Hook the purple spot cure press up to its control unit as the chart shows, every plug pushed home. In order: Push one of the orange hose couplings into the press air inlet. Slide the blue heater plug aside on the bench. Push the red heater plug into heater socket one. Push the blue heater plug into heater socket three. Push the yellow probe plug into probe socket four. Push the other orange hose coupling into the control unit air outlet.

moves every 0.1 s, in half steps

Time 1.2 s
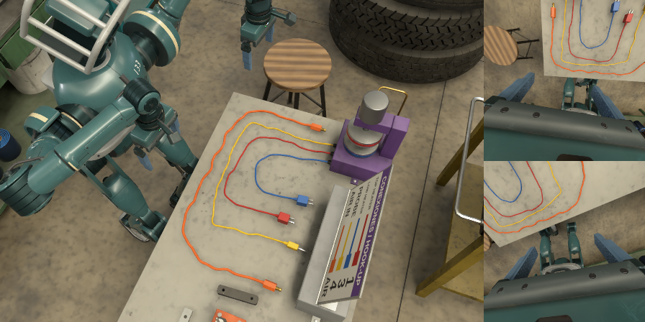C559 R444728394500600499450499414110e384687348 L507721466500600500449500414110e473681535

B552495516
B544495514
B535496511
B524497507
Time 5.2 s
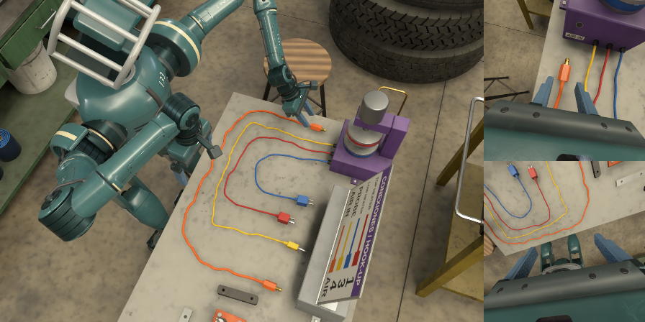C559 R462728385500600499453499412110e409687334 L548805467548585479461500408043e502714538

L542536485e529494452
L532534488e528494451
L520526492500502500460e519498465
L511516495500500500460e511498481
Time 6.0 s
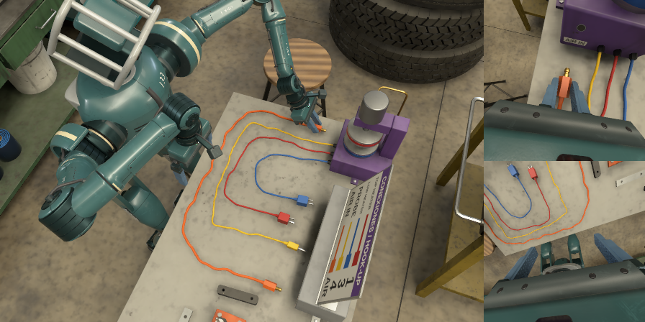C559 R462728385500600499453499412110e409687334 L554812465548585478460499409024e508714528

L505468496500496500500
L508456491500496500500
L513454487500496500500
L517464485500496500500
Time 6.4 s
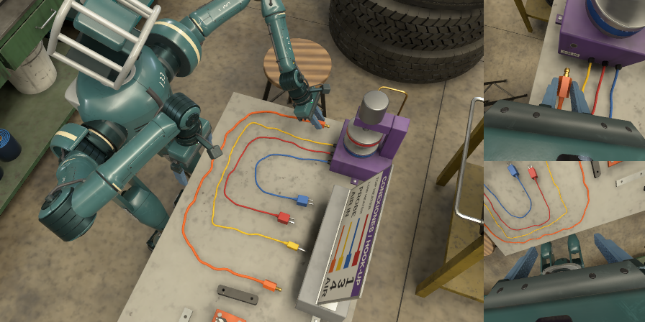C559 R462728385500600499453499412110e409687334 L556803462549585479463499407024e506708527

L517480485
L511492491
hold
hold
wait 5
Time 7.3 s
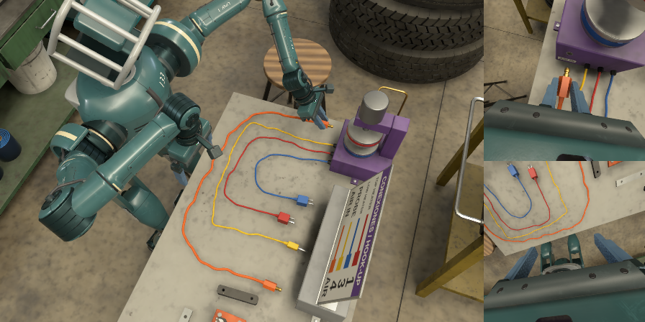C559 R462728385500600499453499412110e409687334 L558801461549585480463499407024e507706525

L515498496
L528498490499498502500
L529500488
L524500489500498500500
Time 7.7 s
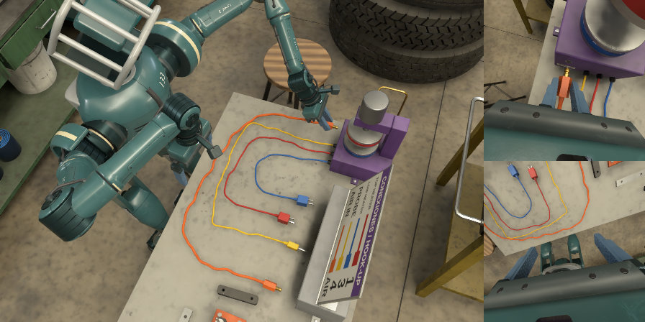C559 R462728385500600499453499412110e409687334 L563802459549585480464498407024e508706521

L520498492
L519498493
L520500492
L523500491
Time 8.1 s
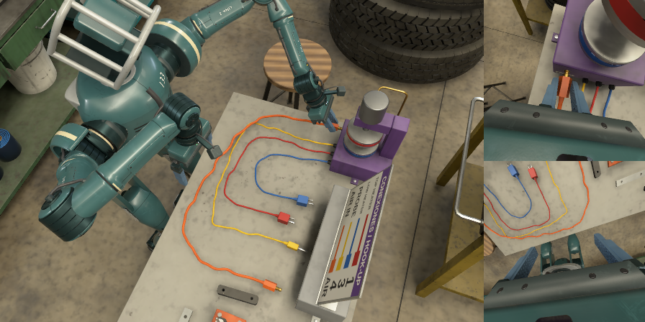C559 R462728385500600499453499412110e409687334 L566802458549585480465499407024e509706517

L527498489499500497500
L527498489
L521498490
L520498492
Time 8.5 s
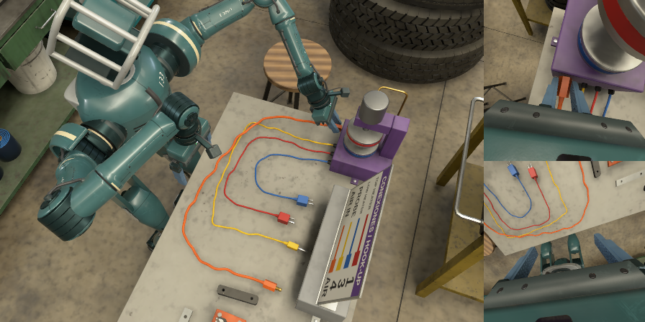C559 R462728385500600499453499412110e409687334 L570802457549585481465499406024e510706515

hold
hold
L504498498
L497498501498500499500
hold
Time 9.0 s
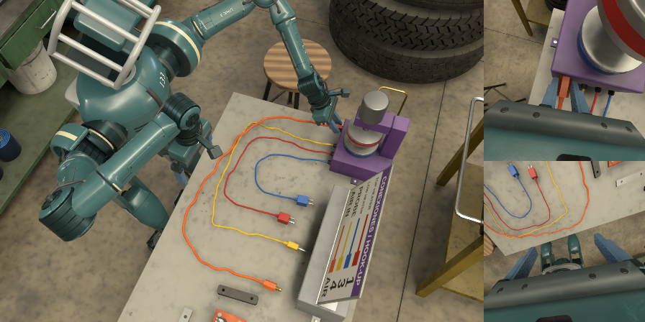C559 R463728385500600499453499412110e409687334 L570802457549585480465499406024e510706515

hold
L498498499500500500517
L501498498
hold
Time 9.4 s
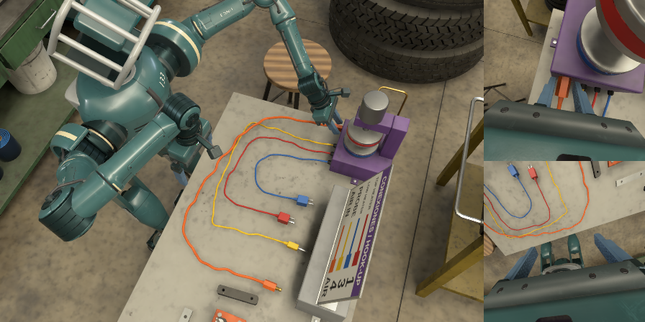C559 R462728385500600499453499412110e409687334 L570801456549585480465499406038e510706515

hold
hold
hold
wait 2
R515518503498498496460 L491484503
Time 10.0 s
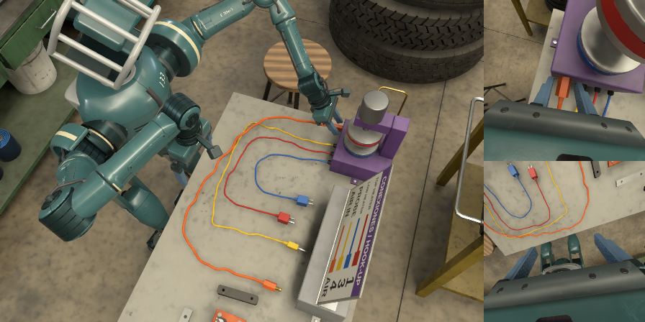C559 R463729385501600499453499412110e409687334 L569801457549585481465499406041e510706515

R532536507497498491460 L478466507500500500539
R547554510494496487460 L467452514
R555566511494494484460 L453444519
R562574512492494483460e539512509 L441448523
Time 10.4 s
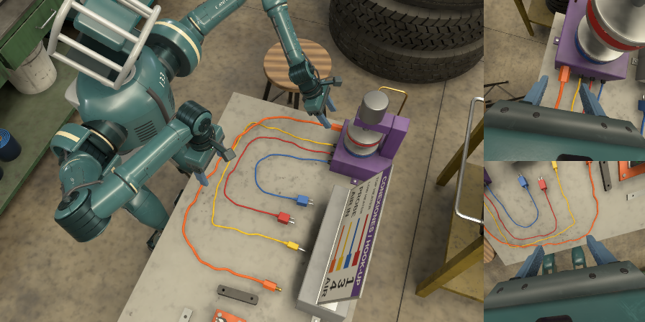C559 R473741387510599495457500410078e415690335 L561790460549585480465499406066e505700523

R565576515492494483468e542510513 L435454526
R565576515493494481500 L433462528
R566576513493494481500 L437468525e458488552
R566576513492494480500 L452474518e466492540
